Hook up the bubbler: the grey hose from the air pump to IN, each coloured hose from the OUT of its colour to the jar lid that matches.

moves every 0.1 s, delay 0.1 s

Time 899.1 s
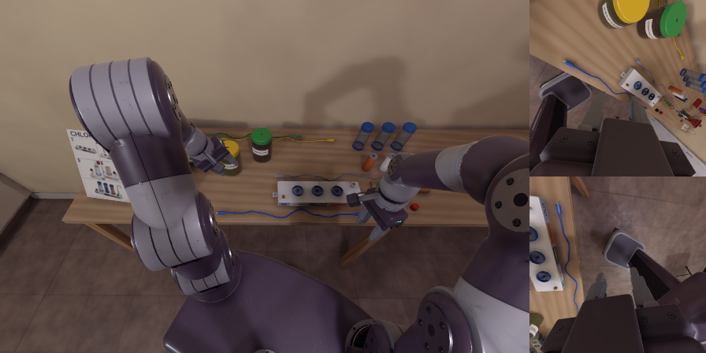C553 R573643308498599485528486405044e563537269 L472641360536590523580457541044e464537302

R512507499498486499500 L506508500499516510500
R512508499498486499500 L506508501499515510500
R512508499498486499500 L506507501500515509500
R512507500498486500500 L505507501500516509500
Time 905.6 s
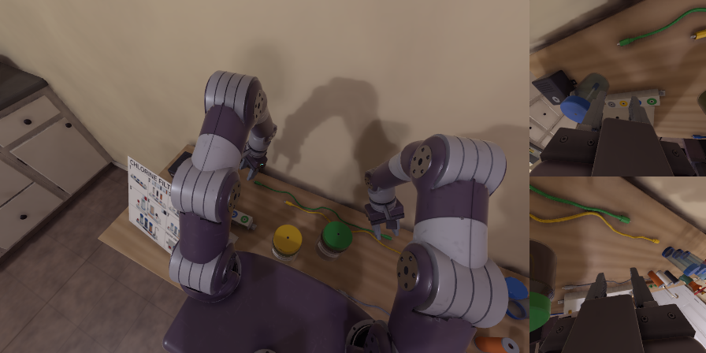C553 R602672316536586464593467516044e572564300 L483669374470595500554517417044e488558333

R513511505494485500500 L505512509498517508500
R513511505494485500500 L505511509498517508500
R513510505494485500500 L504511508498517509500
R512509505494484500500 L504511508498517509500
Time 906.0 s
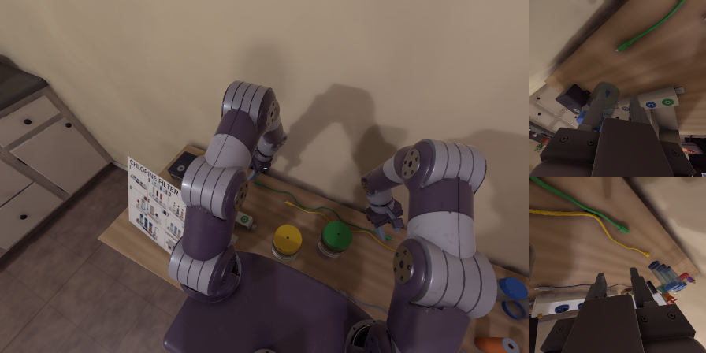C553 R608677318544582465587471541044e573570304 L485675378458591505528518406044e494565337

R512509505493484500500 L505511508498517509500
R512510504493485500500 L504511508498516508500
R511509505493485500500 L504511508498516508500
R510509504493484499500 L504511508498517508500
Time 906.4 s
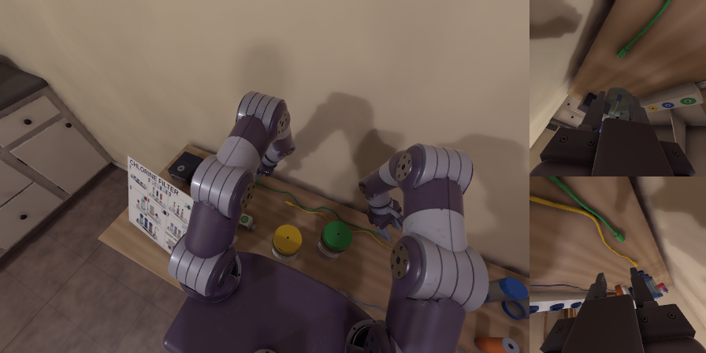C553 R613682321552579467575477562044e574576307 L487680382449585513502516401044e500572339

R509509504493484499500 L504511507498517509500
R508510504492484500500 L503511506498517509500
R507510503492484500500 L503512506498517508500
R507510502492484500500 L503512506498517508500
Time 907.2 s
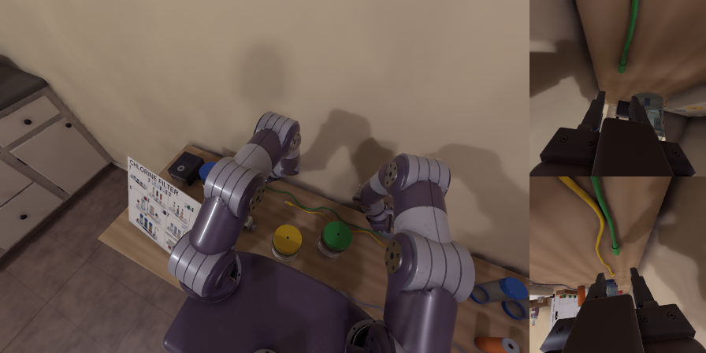C553 R620691324566572477537496593044e574587311 L489691388441573536451503413044e508586340

hold
R500499499500499500500
hold
hold
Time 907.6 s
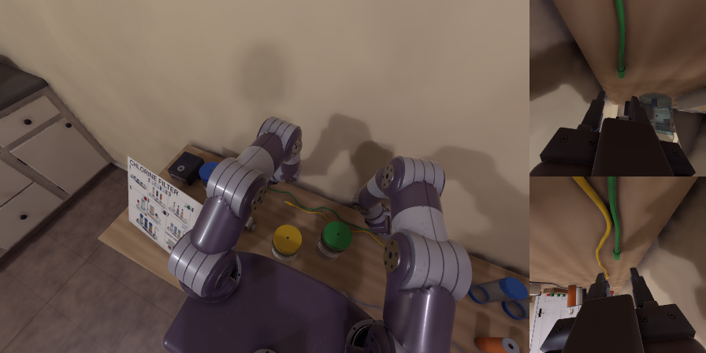C553 R620694325567571480529500596044e574589311 L490694388442571540443500418044e509589340

hold
hold
L499498499
L498498499
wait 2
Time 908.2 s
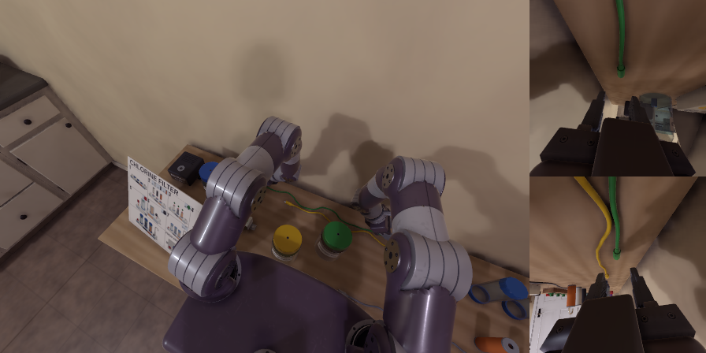C553 R620694325567571480529500596044e574589311 L489693388442571540443500418044e509588340

hold
R502510500500501500484 L504512497500500500484
R504520501 L507524496
R504524501500501500500 L505527497
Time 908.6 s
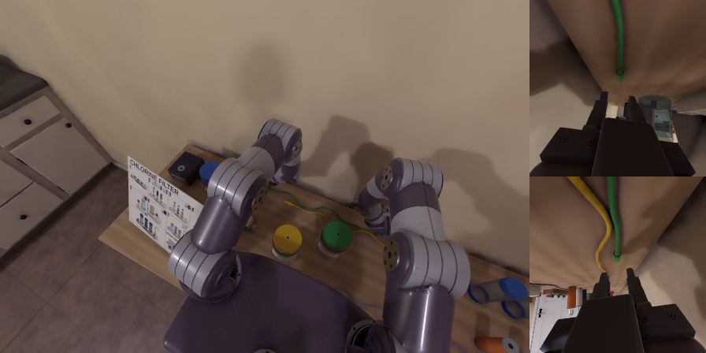C553 R621697325567571479530500595028e575590312 L490697388442571540443500418028e510590341

R501522500 L502523499
R499516499 L500517499
R499510499 L499510498
L499504498
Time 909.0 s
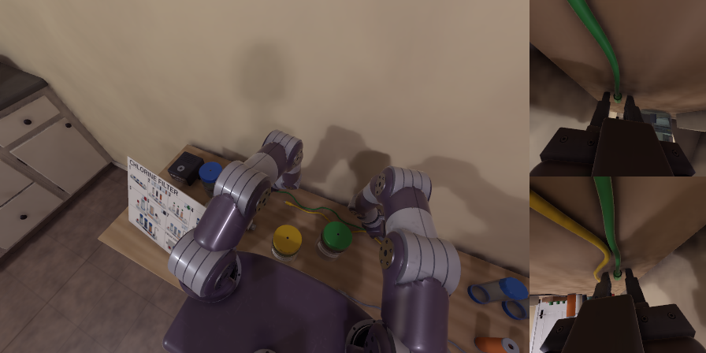C553 R622704325568571478531500595028e575599313 L491706387441570540443500418028e511600341

L500503499
hold
hold
R499504499 L500502499
R499502499500500501472 L500501499500499499472
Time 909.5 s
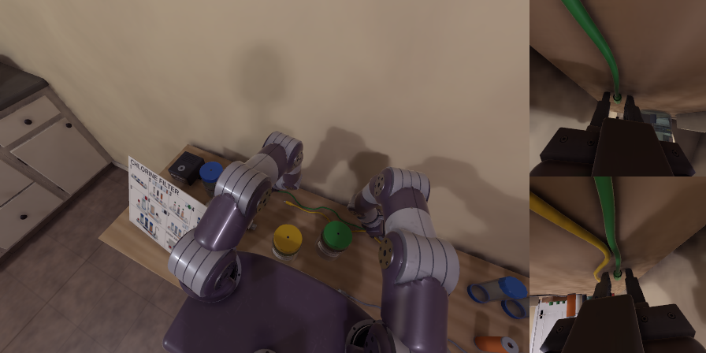C553 R622704326568570479530499595028e576600314 L492706388441570541443500418028e512601342

hold
L501500502
hold
hold
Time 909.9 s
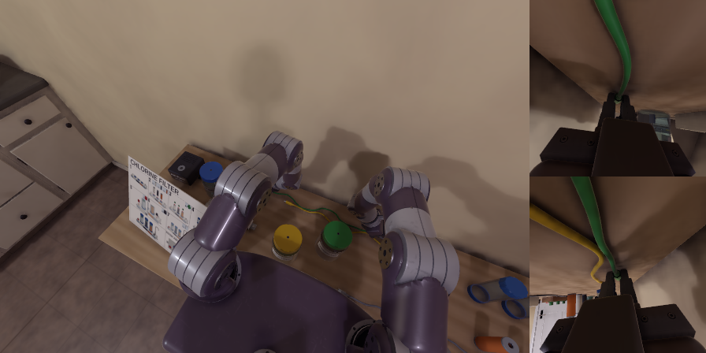C553 R622704326568570479530499595013e575600314 L492706388441570540444500417013e512601342

hold
R496491500506502506500 L499492498498501492500
R492480502512505510500 L499484495495502485500
R486471503514506512500 L497480490494502482500
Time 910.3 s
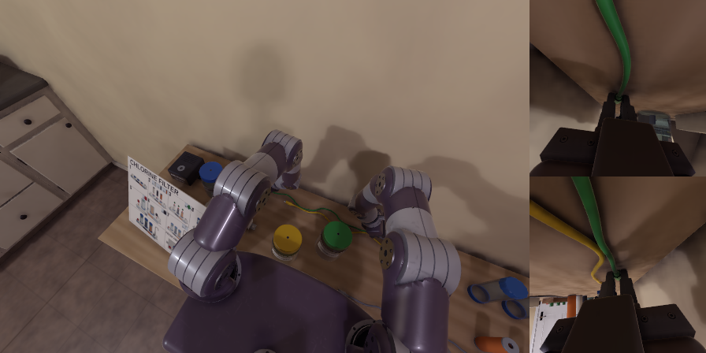C553 R621703325565573480531497595012e576597313 L491705387445573540443502418013e510598341

R480469502514505512500 L494482485493502482500
R476467504514504512500 L491485482492502482500
R473467505514503513500 L490487479492501483500
R470467505515502513500 L489489477491500483500
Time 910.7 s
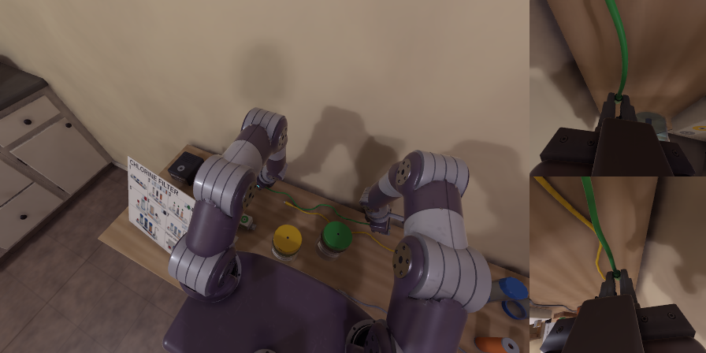C553 R614691328551586493539484591012e576578306 L490698382467588533442509419013e499581341

R468466504515501513500 L489490474490500483500
R465466502514501514500 L489490473490500483500
R464467500514500514500 L489490471490499483500
R464469497513499514500 L489491470490498484500
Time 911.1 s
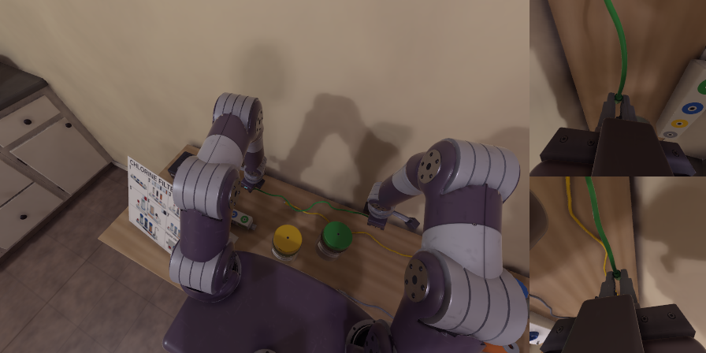C553 R600677330534593512545473585012e572560295 L486693372491597521445513417013e486571338

R464470495512499515500 L489491470490498484500
R465472493512499516500 L491491470490498484500
R466473491511500517500 L492490470489497484500
R467476487510501518500 L494490471489497484500
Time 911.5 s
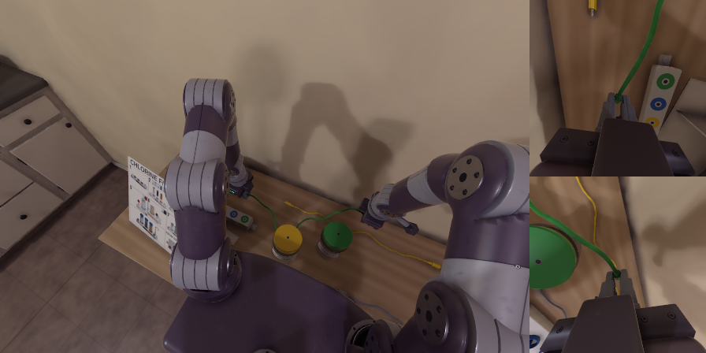C553 R585664329515594530550467580012e568548280 L482689361514599507451514414013e473564341

R469479485508501518500 L495490472490498484500
R473482484507501519500e502488480 L497490474490499485500
R476486483506501519500 L499490476490500486500
R479490482504502520500 L501492479490501487500
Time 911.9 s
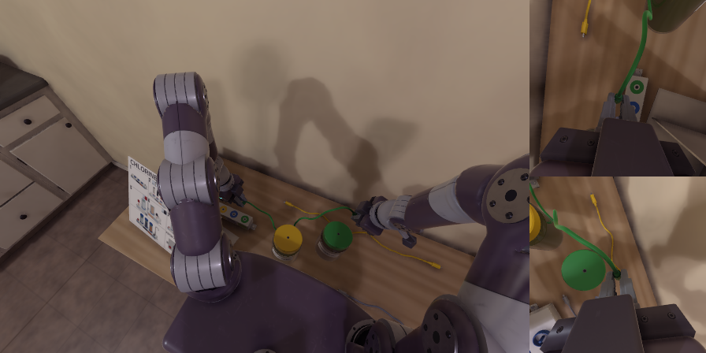C553 R572655324491590542559471575012e568541270 L480685350537593494457511410013e460562341

R483492483503503520500 L501493482490501487500
R486495486503503520500 L502495486490501488500
R488499488502502519500 L502497489490502489500
R491502490502502519500e521514506 L503500490490502490500e493510506
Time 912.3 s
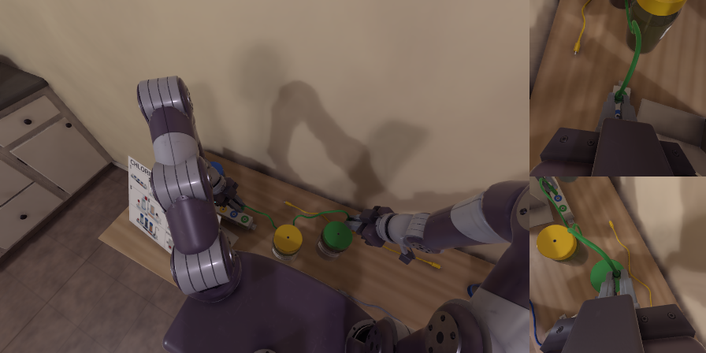C553 R565651317468582548568485571012e572540267 L480682342554582481458507410013e452565342

R494503493503502518500e523517508 L503502493490501490500e489521510
R497502496502501512500e516512506 L502502496493501493500e492516508
L500501498
R500500498
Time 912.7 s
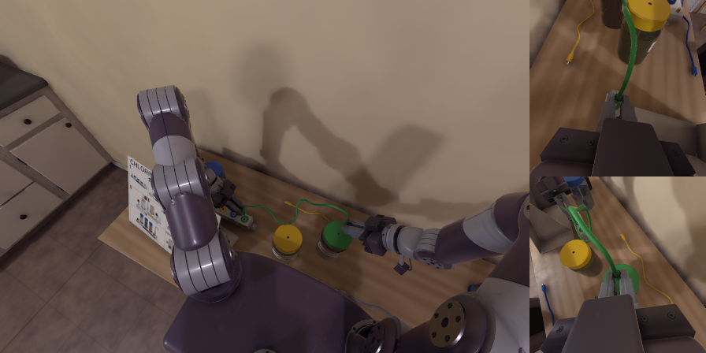C553 R562652315451571551572500569012e580545270 L481682340564571469456500410013e448572345

L500499498
hold
hold
hold
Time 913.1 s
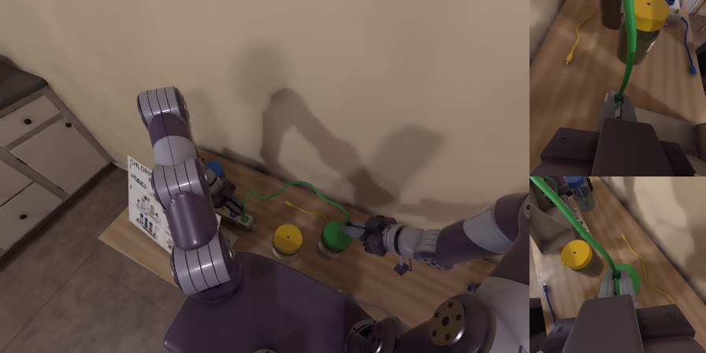C553 R562652314451571551572500570012e580545270 L481682340564571469456500410013e448572346

L501500499
hold
L501499498
hold
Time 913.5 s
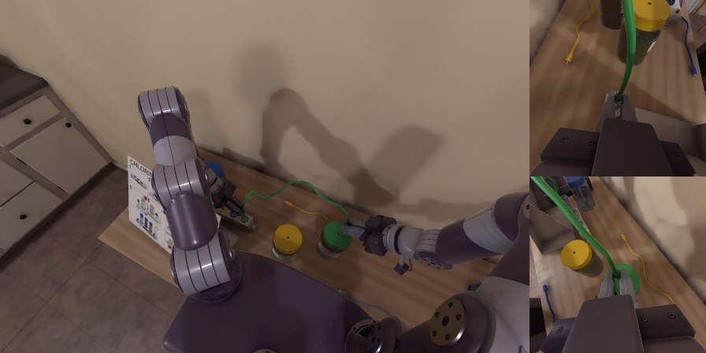C553 R562652315451571551572500570012e580545270 L481682339564571469456500410013e448573346

hold
hold
hold
R500512498 L500510500
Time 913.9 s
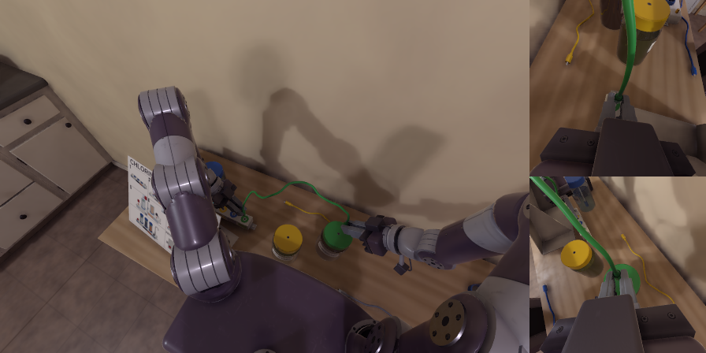C553 R562652315451571551572500570012e580545270 L481682339564571469456500410013e448572346

R500524498 L499521501
R500523499 L500521501
R500515499 L500514500
R500507498 L500506499
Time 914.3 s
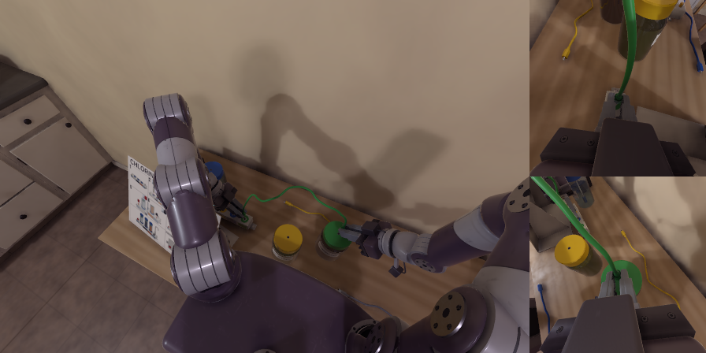C553 R562660314450571551572500570012e584551275 L481689340564570469456500410013e447579348

hold
L500499498
hold
hold
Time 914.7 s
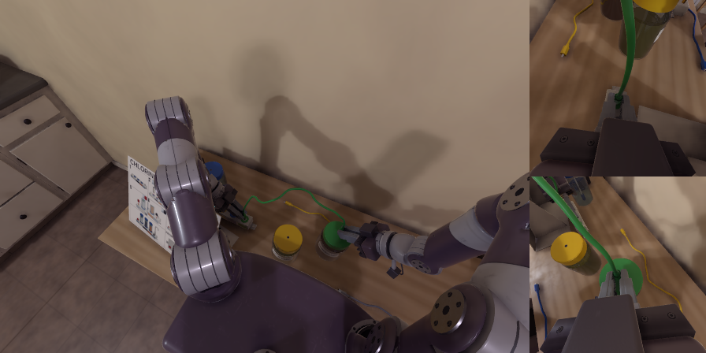C553 R562662314451571551572500570012e585553276 L481691340564571469456500410013e447581349

hold
hold
R501501499 L500501499
R502503500 L500503499
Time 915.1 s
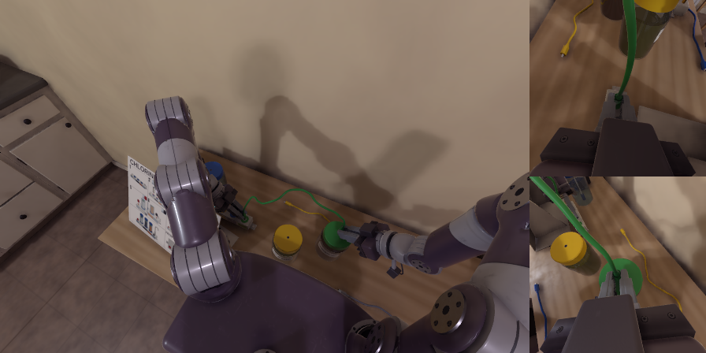C553 R562662314451571551572500570012e584553276 L481691340564571469456500410013e447581349

R501506500500500499500 L501506499501500501500
R500507499 L501507499
R500505498499500499500 L500505498
hold
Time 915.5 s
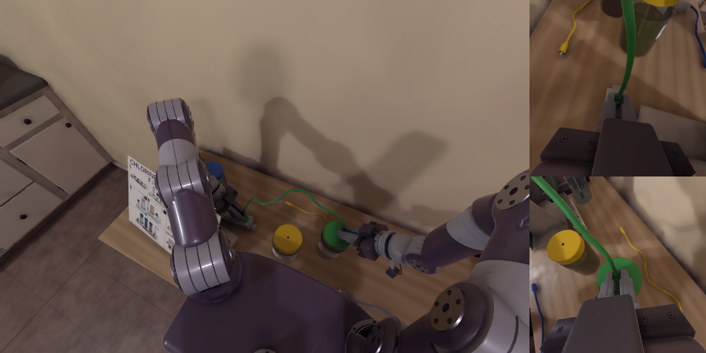C553 R562664315451571551572500570012e585555278 L481693340563571469456500410013e447582350

L500503499500500502500
hold
hold
R501505498 L500505498501500502500
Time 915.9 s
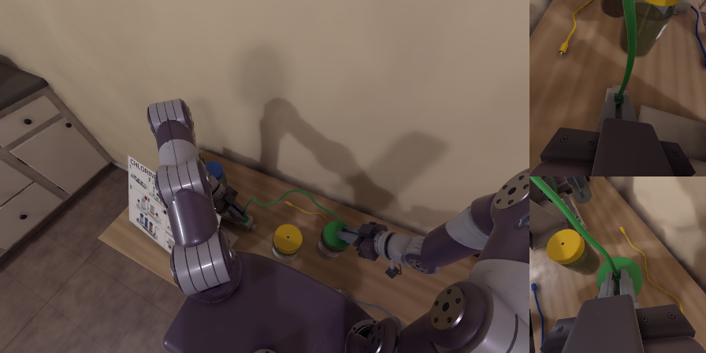C553 R562664315451571551572500570012e585555278 L481693340564571469456500410013e447583350

R500507498498500498500 L500507498501500503500
R500509498 L500510497501500504500
R500510498497500497500 L500511497501500504500
R500508498497500498500 L500511497
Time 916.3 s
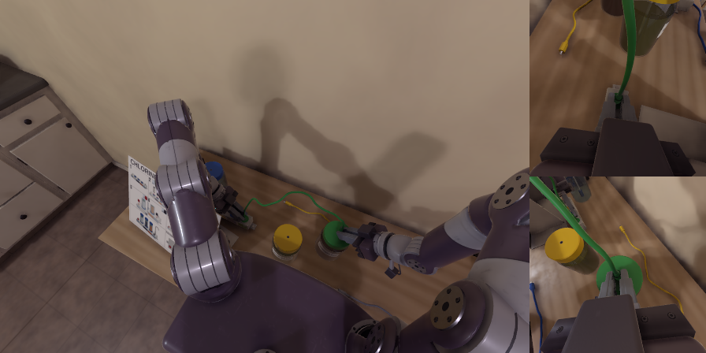C553 R562666315452572551572499570012e586556279 L481694340563572471457501410013e447583351

R500508498 L500509498
L500508497
R499508499 L501508497
hold
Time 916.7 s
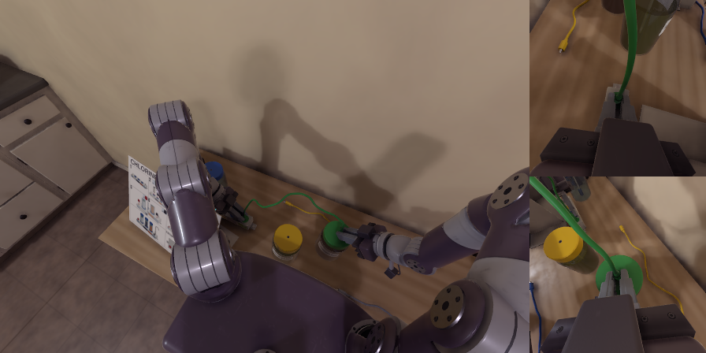C553 R562666315452572551572499570012e586556279 L481695340563572471457501410013e447584351

R500507499 L501507497
R500504499499500500500 L501504498499501501500
R501501500500500501500 L500502499498501499500
R501501500500500501500 L500501499
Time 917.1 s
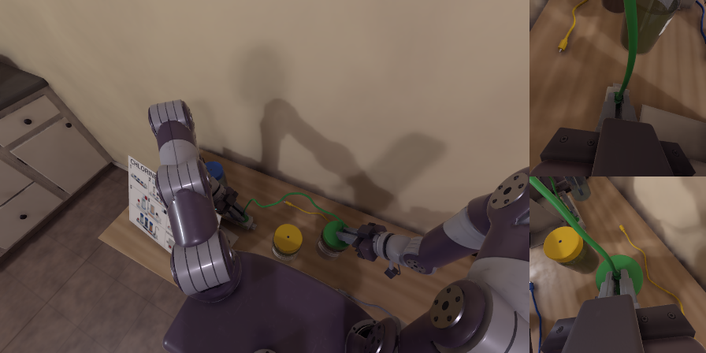C553 R562666315452571551572499570013e586556279 L481695340563572470457501410013e447584351

L500501499500500500500
hold
hold
hold
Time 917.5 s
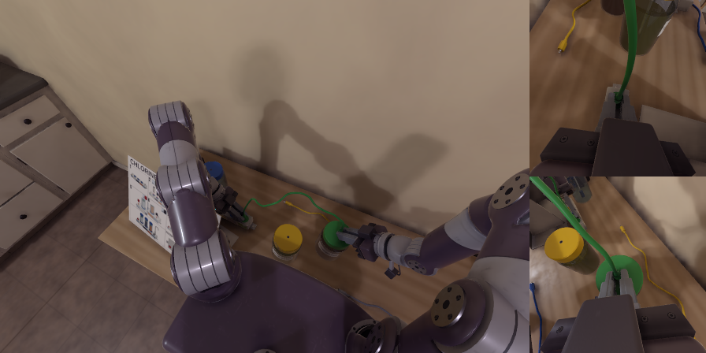C553 R562666315451571551571500570013e587557279 L481695340564571469456500410013e446584351

hold
R501499500 L500500499
R501498500501500500500 L500498499500500500500
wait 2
R500499500500501500515 L500498499500500500515
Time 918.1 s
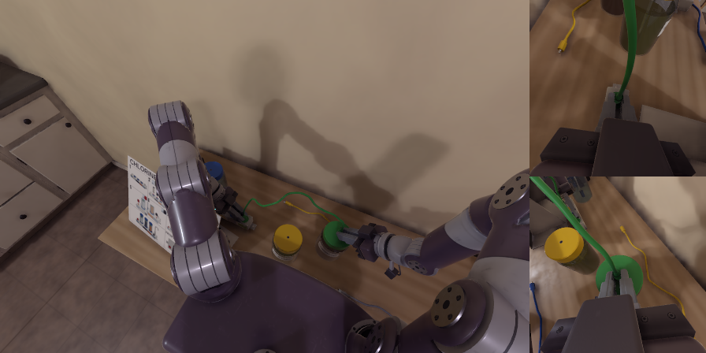C553 R562666315450571550571500570013e587557279 L481695340564571469456500410013e446584350

R501498499
R504494496 L497492501
R507490492 L495485502
R511484487 L492476502
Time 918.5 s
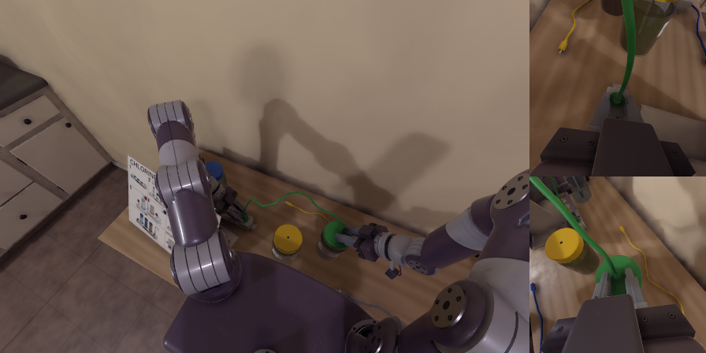C553 R563665314451571551572500570028e587556278 L481693340564571469456500410028e446583350

R514480484500500500516 L489469503501500501516
R512485487498499497500 L488468504505500506500
R508494492496499493500 L489470504509500512500
R506499494495499492500 L489472505511499515500
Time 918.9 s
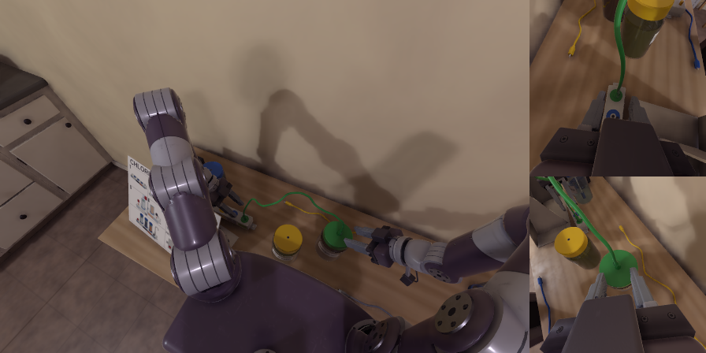C553 R568658309452572550572499570044e587549270 L476682342561574472457502410044e446571344

R507499494495499491500 L488473505511497515500
R508501492495499491500 L487474504511495514500
R509502491496500491500 L486475504512494514500
R509503490496500492500 L487478504512493514500
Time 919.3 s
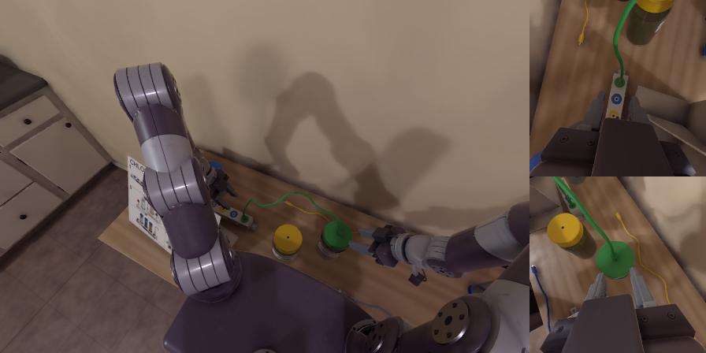C553 R571658307462581544571495571044e581544267 L471670345544589488460507409044e452552331

R510503490496500492500 L488479504511493513500
R511504490496500492500 L488481503511492513500
R512505490496500491500 L488482503511491513500
R513505489495501491500 L489483502511491513500
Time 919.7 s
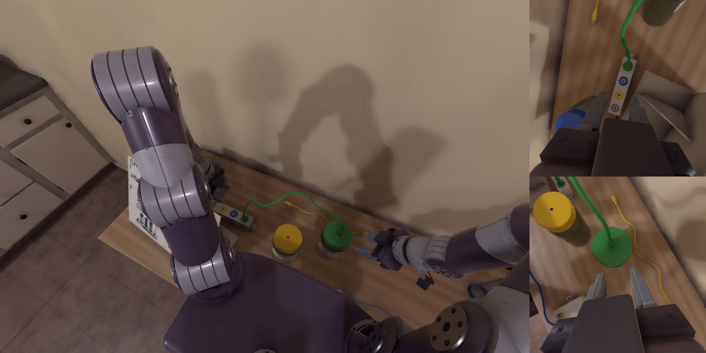C553 R575660303472588539570491571044e579543266 L465661347525597508468516407044e459541317

R513505488495501492500 L491484502512491513500
R514506487494501492500 L492486500511490513500
R517508486494502491500 L493487498510490512500
R519508485493503490500 L495488496510490513500
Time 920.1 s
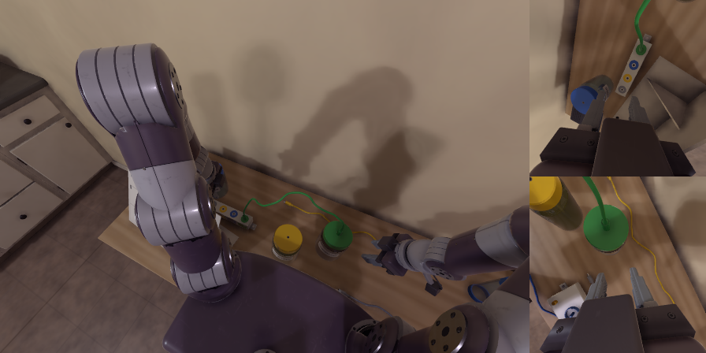C553 R581662298484593532569488571044e578542264 L461654348503596526477526406044e465535305

R522509482492503489500 L498491494510490514500e514502473
R526510479490503488500 L505495491507492514500
R527510479489503488500 L510498491505494514500
R518506487492503492500 L507500493502496509500
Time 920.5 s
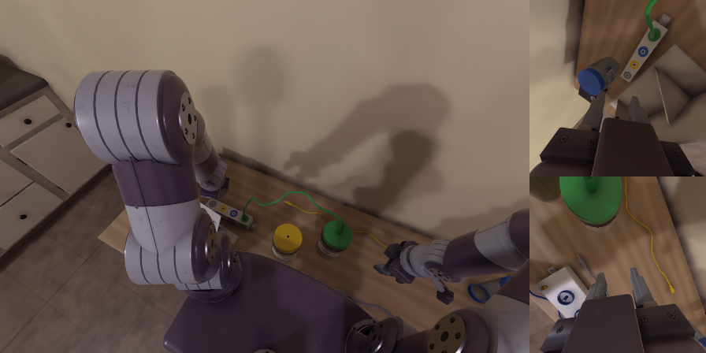C553 R590666291500598522570485569044e578543265 L460650346479590538484535408044e471535295

R507502495
hold
R499499499500500499500 L499500499500500500500
hold
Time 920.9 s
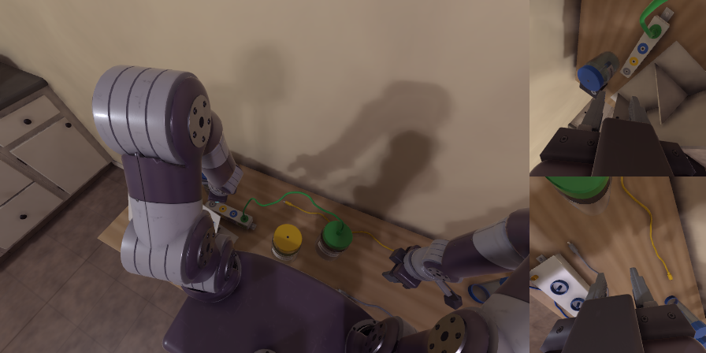C553 R595668287507599515571485569044e578544264 L461650344471588538484535408044e474535295

hold
L500499500
hold
B499497500
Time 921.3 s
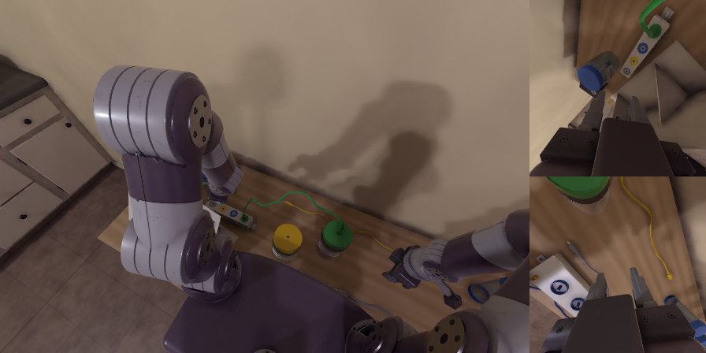C553 R595668288508599515571484569044e578544264 L462650344470587539484535408044e474535295

B497489500
B494476499
B490464499
B487454499
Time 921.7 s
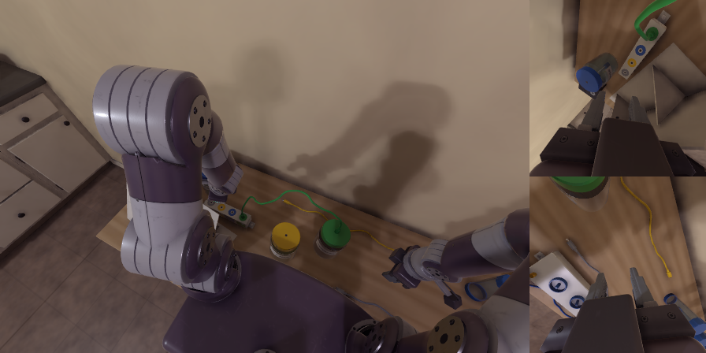C554 R596667287508599514571484569044e580544263 L463651343471588538484535408044e476535294

B486446498
B484440498
B483438498
B484438498
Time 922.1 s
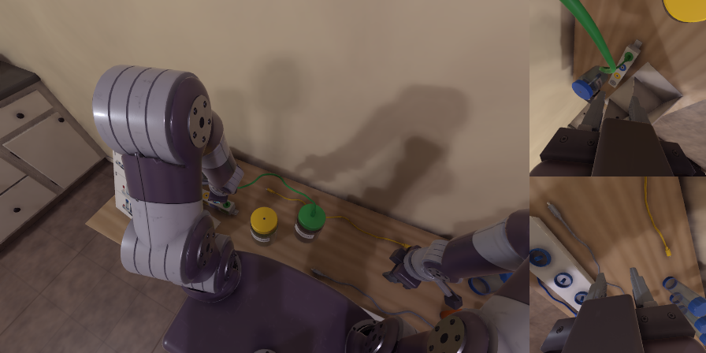C553 R595668287508599515571484569044e578544264 L462650344471587539484535408044e474535295

B485442498
B486448499
B488456499
B491465499
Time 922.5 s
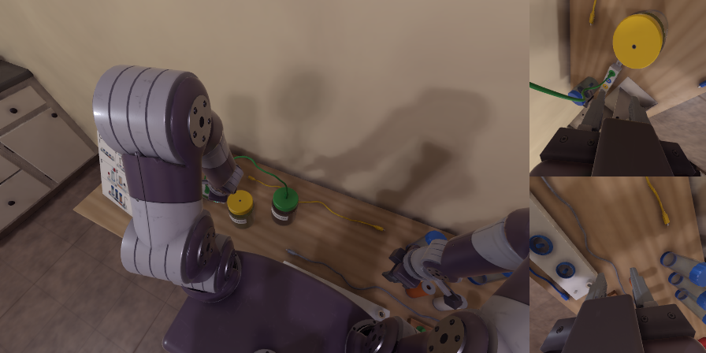C553 R594668288507599515571485569044e577544265 L461650344470587539484535408044e473535296

B494477499
hold
hold
hold
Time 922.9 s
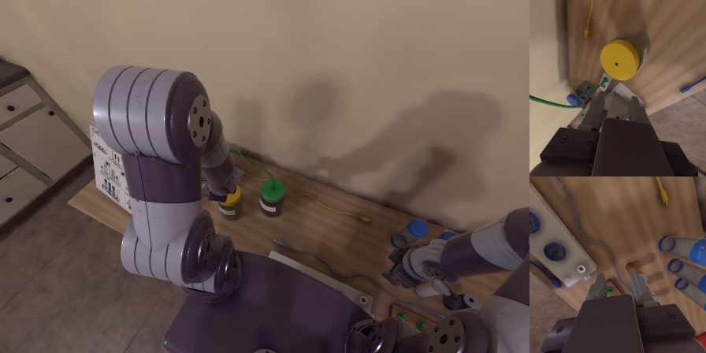C553 R594668288507599515571484569044e576544266 L461650345470587539484535408044e472535297

hold
hold
hold
hold
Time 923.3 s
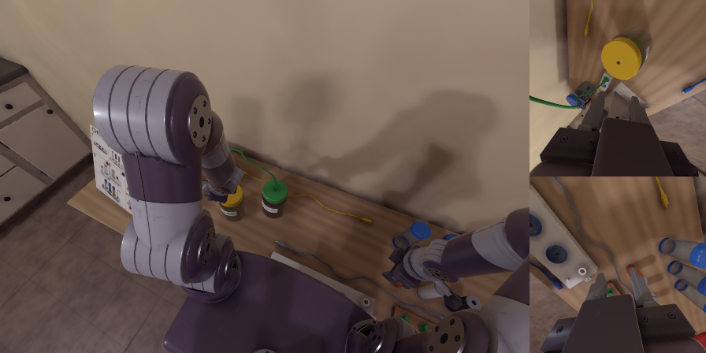C553 R595668287508599514571484569044e578544264 L462650344471588538484535408044e474535295

hold
hold
hold
R509503493495500496500 L515507493498501503500e510504508
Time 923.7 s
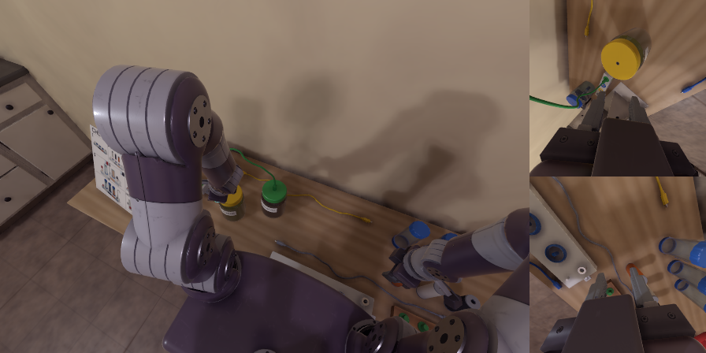C553 R595668288507599515571484569044e578544264 L462650344471587538484535408044e474535295

R518506486489499492500 L530516486496502506500e523512515
R522508485488499490500 L537523484494503508500e535517523
R521509486488499491500 L538527484493503509500e547520528
R519509486488500491500 L537528484494504509500
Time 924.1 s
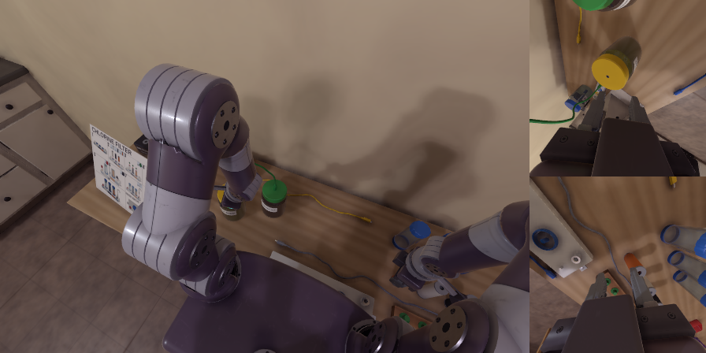C553 R601669283517599503569486571044e580546268 L471655339464587535479529407044e483539301

R518507486489500491500 L537527484495505509500
R518505485490500491500 L537526483495505509500
R518503485490501492500 L537525482496505508500
R519502486489501492500 L538525482497505508500
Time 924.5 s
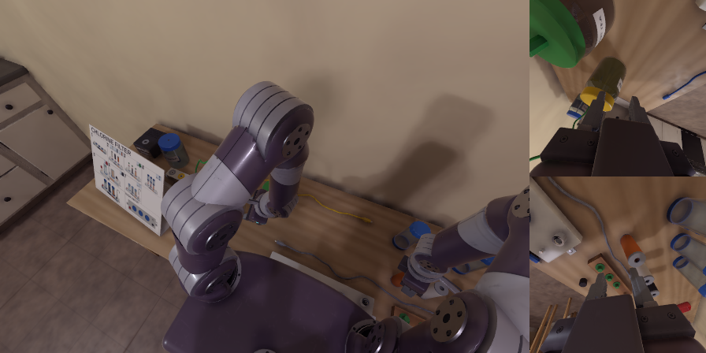C553 R609673277529595487568489573044e583550273 L487667332453583531470518406044e507550308

R519500487489501491500 L538524481497504508500
R518498486488500490500 L538522481497503508500
R518497487488500490500 L536521482496503509500
R516497488488500491500 L530519484496504509500
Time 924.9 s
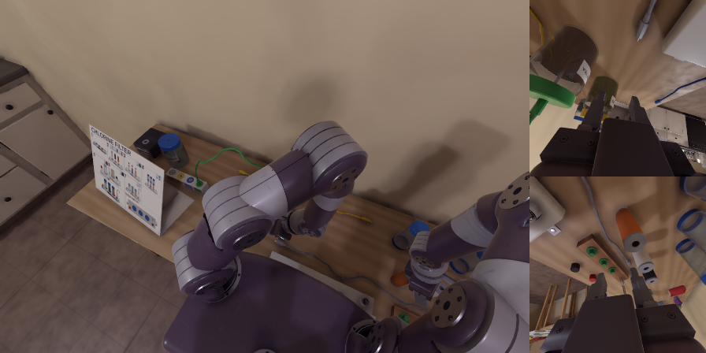C553 R617673272540587472567493574044e586555278 L503677325444577531463510408044e526564303

R513498490488499492500 L524518487497504509500
R508501493488498492500 L516517491498502506500
R504503495489499492500 L510516494499501502500
R501502498493499495500 L504510497
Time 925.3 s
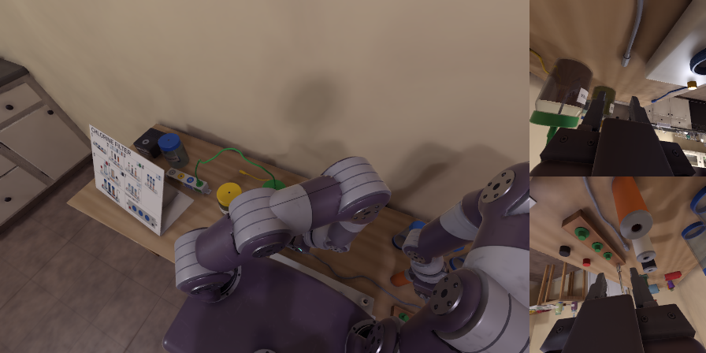C553 R623673268550576458566498575044e588562285 L513685320436570530458500409044e537576298

L500503499
hold
hold
R499499499
